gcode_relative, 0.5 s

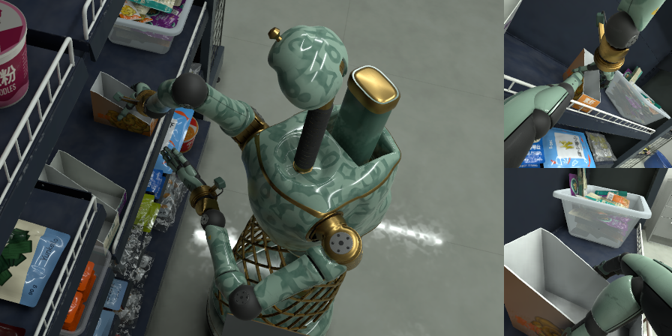R 236 -478 68, 39 -42 -82, -73 -68 0, 81, tips 13 -11 103, 18 89 104, 3 90 105. L 164 -237 88, -77 -63 -10, -64 76 11, 23, tips 46 -87 62, 22 -118 84, 4 -129 86. Camera 691 523 1358, -40 -42 -81, -83 55 12

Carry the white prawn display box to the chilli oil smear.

T1 G91 G1 X-8.3 Y6.9 Z42.5 A-7.3 B-7.2 C0.5 S80.6
T2 G91 G1 X-1.1 Y0.5 Z0.0
